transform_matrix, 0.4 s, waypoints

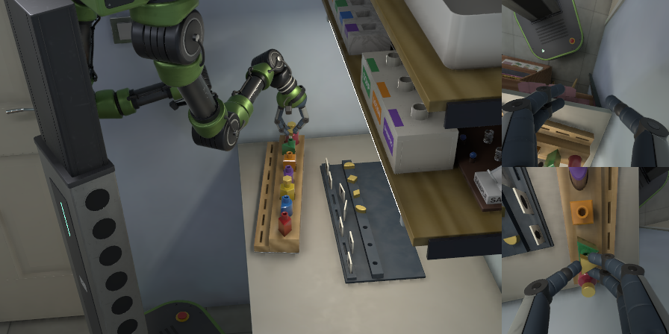R 559 19 947, -3 2 -100, -79 61 3, 7, tips 0 -13 145, 12 12 146, -12 10 147. L 335 192 939, 0 1 -100, 38 93 0, 60, tips 0 39 145, 12 -38 146, -12 -38 146. Base. Camera -474 -1446 2108, 42 69 -59, 84 -55 -5
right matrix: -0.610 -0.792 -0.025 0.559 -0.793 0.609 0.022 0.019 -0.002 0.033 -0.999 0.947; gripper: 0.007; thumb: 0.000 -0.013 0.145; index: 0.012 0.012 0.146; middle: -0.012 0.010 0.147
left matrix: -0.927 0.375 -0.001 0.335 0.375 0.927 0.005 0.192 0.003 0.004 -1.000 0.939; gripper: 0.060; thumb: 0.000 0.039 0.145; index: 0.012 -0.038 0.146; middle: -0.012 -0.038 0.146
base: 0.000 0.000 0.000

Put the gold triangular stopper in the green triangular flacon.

right matrix: -0.617 -0.787 -0.024 0.560 -0.787 0.616 0.030 0.017 -0.009 0.037 -0.999 0.941; gripper: 0.000; thumb: 0.000 -0.005 0.142; index: 0.012 0.005 0.143; middle: -0.012 0.002 0.144
left matrix: -0.927 0.375 -0.001 0.335 0.375 0.927 0.006 0.191 0.003 0.005 -1.000 0.939; thumb: 0.000 0.040 0.145
